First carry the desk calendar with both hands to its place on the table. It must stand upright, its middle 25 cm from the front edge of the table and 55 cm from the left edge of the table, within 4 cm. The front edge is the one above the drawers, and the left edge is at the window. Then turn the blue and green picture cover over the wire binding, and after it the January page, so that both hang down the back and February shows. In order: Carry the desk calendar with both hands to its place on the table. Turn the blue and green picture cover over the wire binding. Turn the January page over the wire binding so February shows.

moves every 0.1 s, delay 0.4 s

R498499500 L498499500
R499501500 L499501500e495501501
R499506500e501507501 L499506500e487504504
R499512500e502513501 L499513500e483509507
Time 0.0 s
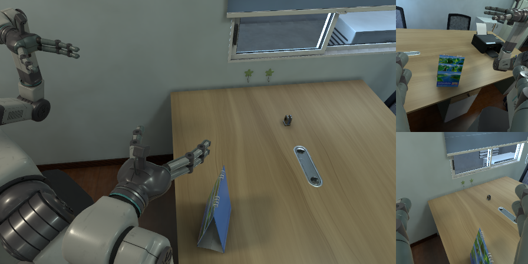C547 R487600339535516592594501465126t500425646i512574647m488574647e477682274 L397599417587522457460481410126t500575645i512426647m488426647e328677453

R499518500e503519502 L499519501e483515508
R499523501e501524504 L499524501e484520506
R499526501e500527505 L499526500e487522505
R499524500500500500500e502524504 L499523500e491521506
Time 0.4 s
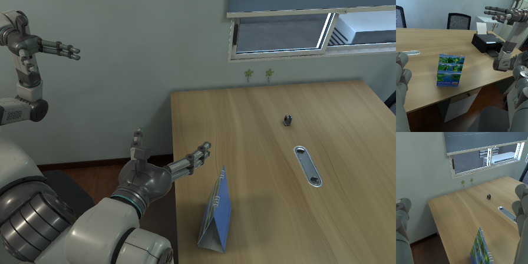C547 R487602339535516592594501465126t500425646i512574647m488574647e476684275 L398602417587522457460481410126t500575645i512426647m488426647e325678454

R499520499e505520502 L499520500499500500500e494518507
R499520499e506519502 L499520499e495519508
R499521500e506520503 L498521499e496519507
R499520500e507520504 L498521499e497519508
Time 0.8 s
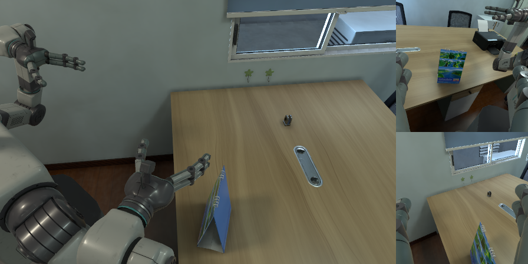C547 R487613340535516592594501465126t500425646i512574647m488574647e476694276 L398613417587522457460481410126t500575645i512426647m488426647e318686456

R498520499e507520504 L499521500e497519508
R498521499e507520504 L499521500e497519508
R498520499e508520504 L498520499e497519509
R498519499e509519504 L498519498e498517510
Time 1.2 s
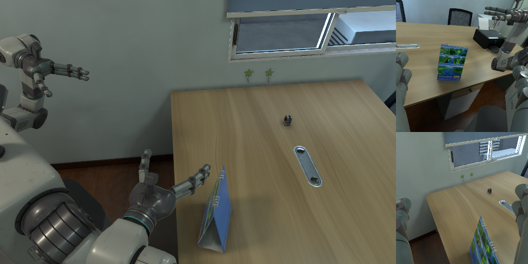C547 R487622340535516592594501465126t500425646i512574647m488574647e478704278 L398622418587522457460480410126t500575645i512426647m488426647e316694459

R498518498e511518504 L498519498e498516511
R498513498e515512501 L497513498e500511514
R497506498e512505501 L497506498501500499500e498504511
R497501498e506502502 L497501497e497500505
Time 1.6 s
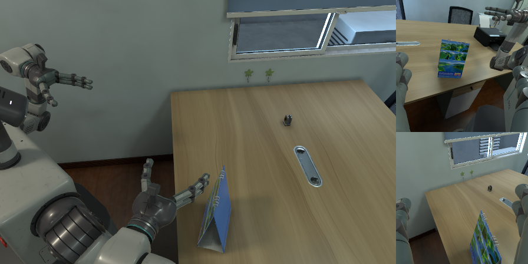C547 R487632339535516592594501465126t500425646i512574647m488574647e481713280 L398632418587522457460480410126t500575645i512426647m488426647e314702463

Le498499499
hold
hold
hold
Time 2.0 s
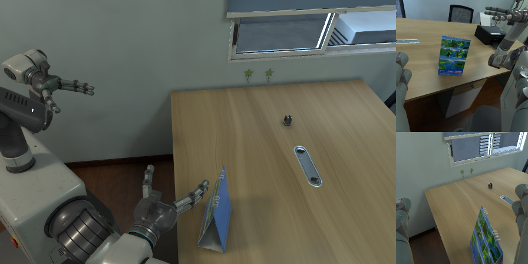C547 R487637339535516592594501465126t500425646i512574647m488574647e487718281 L398637417587522457460481410126t500575645i512426647m488426647e313707469

R500500500
R500501500
R501502500499500501500
R503505500498500502500e493504495
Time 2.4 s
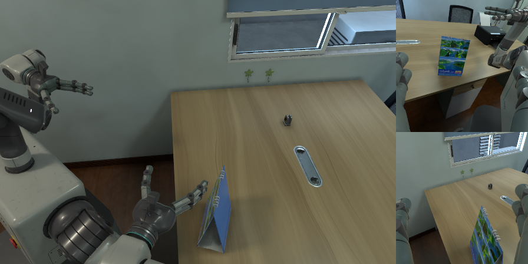C547 R486637339535516592594501465126t500425646i512574647m488574647e487718281 L397636417587522457460481410126t500575645i512426647m488426647e313707468

R505508500497500503500e489506491
R507511500497499504500e487507490
R509513500496499505500e485507488
R511516500495500506500e482506485
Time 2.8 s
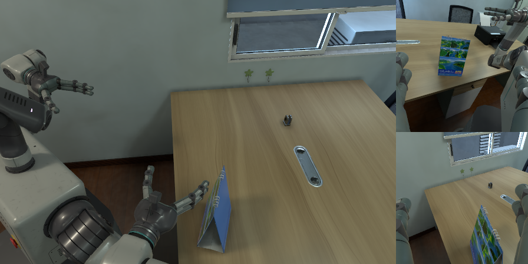C547 R487638339535517592594501465126t500425646i512574647m488574647e487718281 L397636417587522457460481410126t500575645i512426647m488426647e313707468

R511519500494501507500e479506483
R511523499494501508500e477506481
R512525497493500507500e475504479
R513527496493500507500e473502478
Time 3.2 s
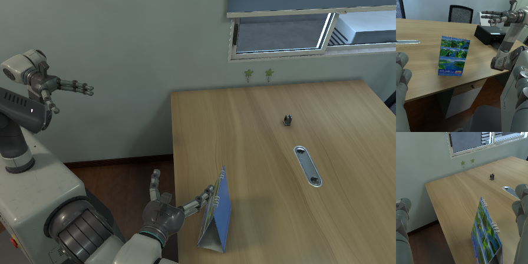C547 R491643339532525591594506465126t500425646i512574647m488574647e481721277 L397637417587522457460481410126t500575645i512426647m488426647e313707468

R512529495492499506500e469500477
R510532493492498505500e466499476
R508533492492498503500e464497476
R508535490491498502500e462494475
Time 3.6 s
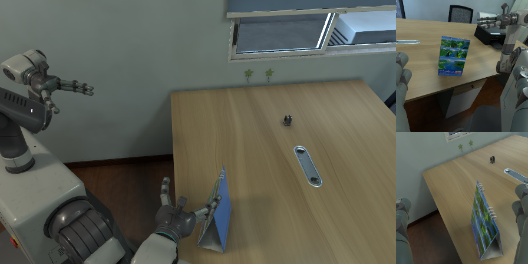C547 R497654339529537588593512464126t500425646i512574647m488574647e472723269 L397637417587522457460481410126t500575645i512426647m488426647e313707469

R507534488491497501500e462489475
R505534485491497501500e462486476
R503532483491498501500e464484478
R502531482491499501500e465481479
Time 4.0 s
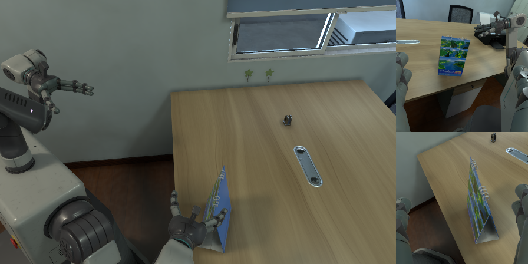C547 R502670335524550583593514465126t500425646i512574647m488574647e454722256 L397637417587522457460481410126t500575645i512426647m488426647e313707469

R500528481492499501500e468479482
R499526480492498501500e470477482
R499522480492498501500e474478484
R498520481493499501500e478478488
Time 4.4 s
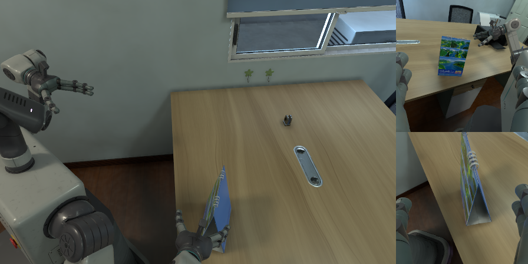C547 R504684329521560577594511467126t500425646i512574647m488574647e441718248 L397636417587522457460481410126t500575645i512426647m488426647e313707468

R498516483494499500500e480479490
R497513484494499500500e483480491
R497511486495499500500e486483493
R498508489496500500500e489488495
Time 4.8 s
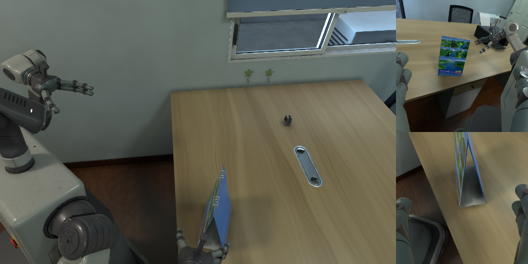C547 R504695321518569570594509468126t500425646i512574647m488574647e428709241 L397637417587522457460481410126t500575645i512426647m488426647e313707468

R498504493497500500500e495491497
R498501496e499495499
Re498498499
R499500499
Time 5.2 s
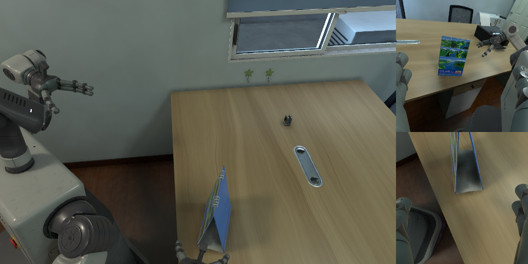C547 R503701314517574565595506469126t500425646i512574647m488574647e420701237 L397637417587522457460481410126t500575645i512426647m488426647e313707468

hold
hold
hold
hold
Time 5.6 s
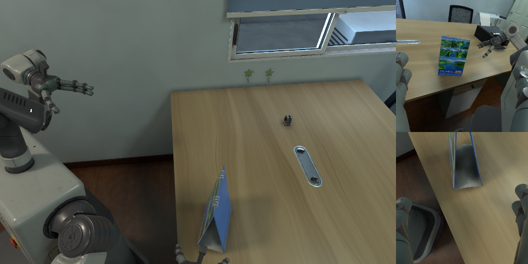C547 R503702313517575563595505468126t500425646i512574647m488574647e418698236 L397637417587522457460481410126t500575645i512426647m488426647e313707468

R498498499
R498497499
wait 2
L500500499t500499500i500501500m500501500
R499501501t500506500i500494500m500494500e502505502 L508505498502502500500t500494500i500506500m500506500
R499503502t500512500i500489500m500489500e503510504 L517512496503503500500t500488500i500512500m500512500
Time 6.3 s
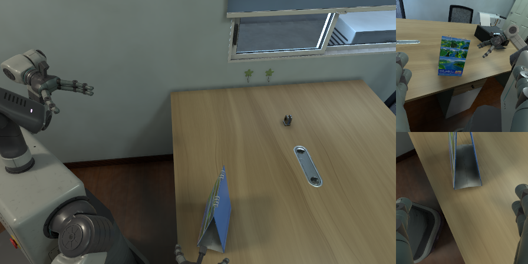C547 R503702313517575563595505468126t500425646i512574647m488574647e418698236 L397637417587522457460481410126t500575645i512426647m488426647e313707468

R500506503t500511500i500489500m500489500e505512506 L528521494505504500500t500488500i500512500m500512500
R501507504t500509499i500490499m500490499e504511505 L537528493506505501500t500490500i500511500m500511500
R500508504t500507500i500489500m500489500e502507504 L540529493507505501500t500493500i500511500m500511500
R500508504t500506500i500489500m500489500 L541530492507505500500t500495500i500511500m500511500
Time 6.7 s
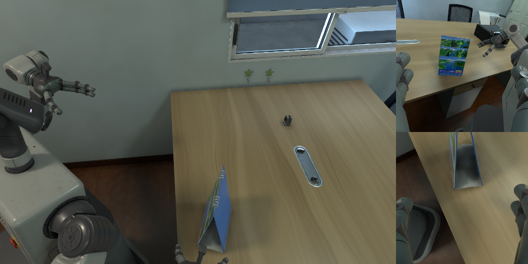C547 R502702313517575564595506469124t500429646i512570647m488570647e418699237 L400638416587523456459483411124t500571646i512430647m488430647e313707468

R500508504t500506500i500488500m500488500 L540530492507505500500t500495500i500511500m500511500
R500508505t500506500i500489500m500489500 L540530493507505500500t500494500i500511500m500511500
R500508505t500507500i500489500m500489500 L540530493507506500500t500493500i500511500m500511500
R500508504t500508500i500488500m500488500 L540529493507506500500t500492500i500512500m500512500
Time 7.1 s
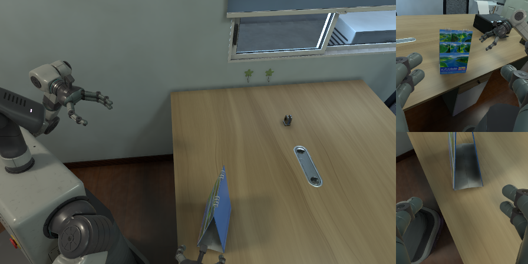C547 R503706315517575563595506468098t500441646i512556647m488556647e419704239 L416651414583528452452490413097t500559646i512445647m488445647e320711467

R500508504t500509500i500488500m500488500 L541530492507505501500t500491500i500512500m500512500
R499508505t500509500i500488500m500488500 L540530492507505501500t500491500i500505500m500505500
R499507505t500509500i500488500m500488500 L540530492507505500500t500491500i500505500m500505500
R500507505t500509500i500489500m500489500 L539529493507505500500t500491500i500504500m500504500e528506490
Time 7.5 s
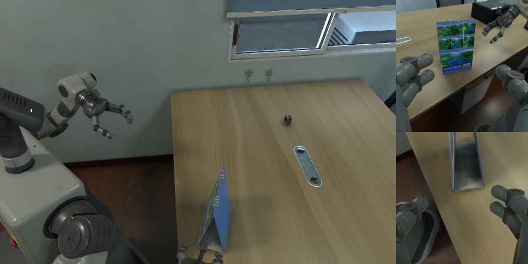C547 R503710317517575563595506468077t500448646i512543647m488543647e419705239 L434664410578533447445499417077t500552646i512458647m488458647e329714465

R500508505t500511500i500494500m500494500 L541530493507505500500i500501500m500501500
R500508505t500512500i500496500m500496500 L540529493507505500500t500492498i500508498m500508498
R499508504t500512500 L540529493507505500500t500498500i500501500m500501500
R499507504t500508498i500493498m500493498 L539528493507505500500t500496499i500503499m500503499
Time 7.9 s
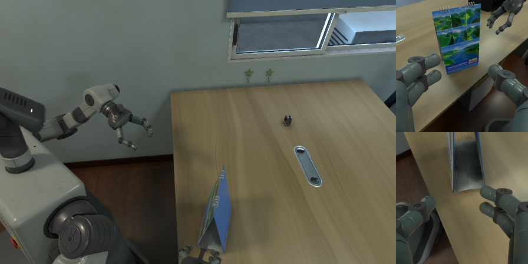C547 R504714319517575563595506468053t500459646i512529647m488529647e418706240 L452678407574539445438507422058t500541646i512466647m488466647e341716463

R499507505t500502500i500499500m500499500 L540530492507505500500t500498501i500498501m500498501
R500508505t500502500i500501500m500501500 L540530492507505500500t500498500
R500508505 L540529492506505500500
R499508505 L540530491506505500500i500499500m500499500
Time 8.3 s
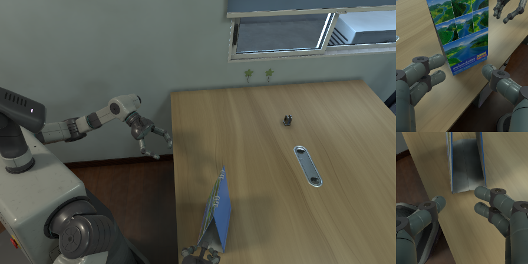C547 R504718322517575563595506468034t500473646i512523647m488523647e418707240 L470691404569546443432514428046t500534645i512471646m488471646e353718459

R499508505 L539529489505504500500e531497480
R499507504 L537527489504502500500e529497478
R499506503 L531523489503501500500
R500504503 L524517490
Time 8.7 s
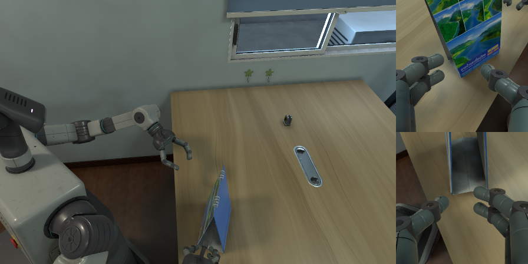C547 R505722324517575563595506468030t500475646i512523646m488523646e418708241 L488705401564551442426520436045t500532645i512469647m488469647e366716454

R499502502 L517513492
R499501502 L512509494
L505503497
R499499500
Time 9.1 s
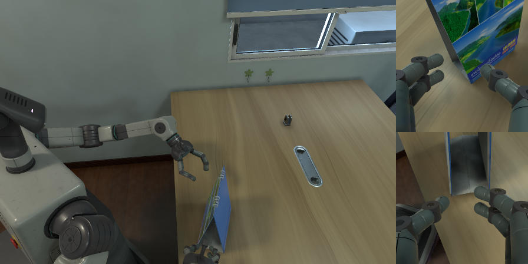C547 R505726326517575563595506469030t500476646i512523647m488523647e418709241 L503717396561555443423523440046t500532645i512469647m488469647e378714445

hold
hold
hold
hold
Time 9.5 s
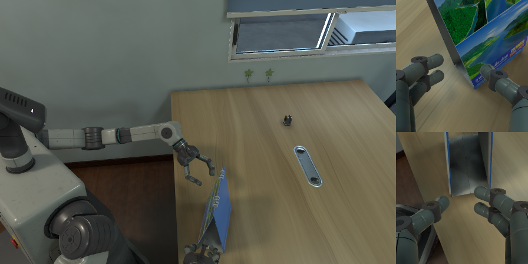C547 R505727326517575563595506468030t500476646i512523647m488523647e419709242 L508720394561555443423523440046t500532645i512469647m488469647e382714441

L498498500
L497497500
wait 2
L499498500
hold
R496498502 L501500499
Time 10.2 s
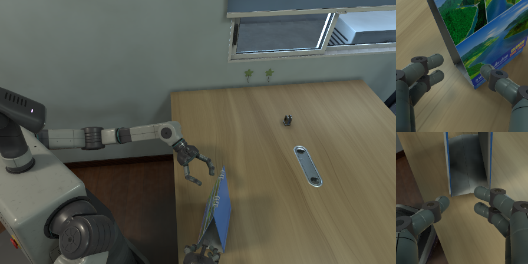C547 R505727326517575563595506468030t500476646i512523647m488523647e419709242 L508720394561555443424523440046t500532645i512469647m488469647e382714442

R490498507500502500500 L504503496500501500500
R488502514500503500500 L508507491500502500500
R492508520500502500500 L510509487499502499500
R498512524 L510509483
R503513527 L508508480500501500500
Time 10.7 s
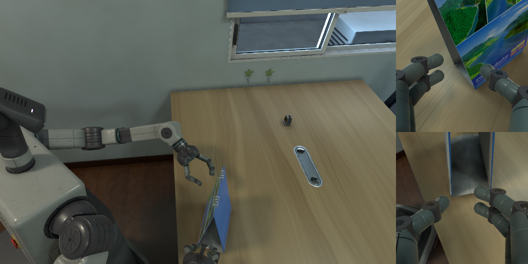C547 R505727327517575563595506468030t500476646i512523647m488523647e418709242 L508721394561555443423523440046t500532645i512469647m488469647e382714441

R504510525 L505505480
R503505520 L503502483
R501501513 L501500490
L499499495
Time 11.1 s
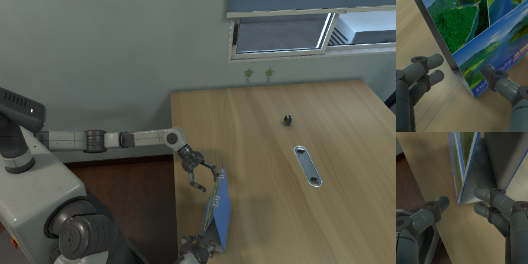C547 R502731336518575563594506466030t500476646i512523647m488523647e419710242 L513725388560554441422523442046t500532645i512469647m488469647e386713437

hold
hold
Rt500505500i500495500m500495500
R499499500
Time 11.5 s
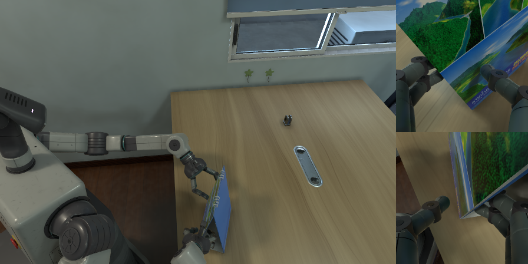C547 R504734344518576563594506466030t500476646i512523647m488523647e427712243 L515726382559554441422523442046t500532645i512469647m488469647e389713433

Rt500505500i500495500m500495500
Rt500505500i500495500m500495500
Rt500505500i500495500m500495500
Rt500505500i500495500m500495500
